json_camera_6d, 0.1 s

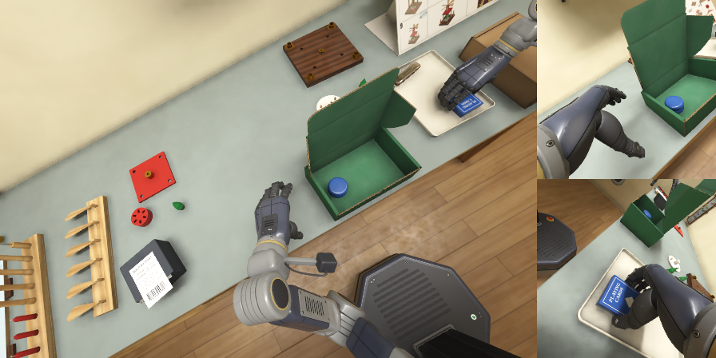R 559 -232 702, 17 35 92, -86 51 -3, 65, tips 15 5 125, 21 84 125, 4 85 125, -12 83 122, -27 83 111. L 57 75 566, 39 3 92, 24 96 -14, 96, tips 16 12 123, 21 -106 124, 4 -106 125, -13 -107 122, -28 -103 103. Base. Camera 1484, -18 -35 -92
{"right": {"position": [0.559, -0.232, 0.702], "rotation": [0.478, 0.788, -0.388, -0.861, 0.508, -0.031], "gripper": 0.065, "thumb": [0.015, 0.005, 0.125], "index": [0.021, 0.084, 0.125], "middle": [0.004, 0.085, 0.125], "ring": [-0.012, 0.083, 0.122], "little": [-0.027, 0.083, 0.111]}, "left": {"position": [0.057, 0.075, 0.566], "rotation": [0.890, -0.274, -0.365, 0.240, 0.961, -0.137], "gripper": 0.096, "thumb": [0.016, 0.012, 0.123], "index": [0.021, -0.106, 0.124], "middle": [0.004, -0.106, 0.125], "ring": [-0.013, -0.107, 0.122], "little": [-0.028, -0.103, 0.103]}, "base": [0.000, 0.000, 0.000]}

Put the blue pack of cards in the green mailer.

{"right": {"position": [0.559, -0.232, 0.701], "rotation": [0.478, 0.788, -0.388, -0.861, 0.507, -0.031], "gripper": 0.047, "thumb": [0.015, 0.021, 0.124], "index": [0.021, 0.081, 0.125], "middle": [0.004, 0.082, 0.125], "ring": [-0.012, 0.082, 0.122], "little": [-0.028, 0.082, 0.109]}, "left": {"position": [0.057, 0.075, 0.566], "rotation": [0.890, -0.273, -0.365, 0.239, 0.961, -0.137], "gripper": 0.096, "thumb": [0.016, 0.012, 0.123], "index": [0.022, -0.105, 0.124], "middle": [0.004, -0.106, 0.125], "ring": [-0.013, -0.107, 0.122], "little": [-0.028, -0.105, 0.102]}, "base": [0.000, 0.000, 0.000]}
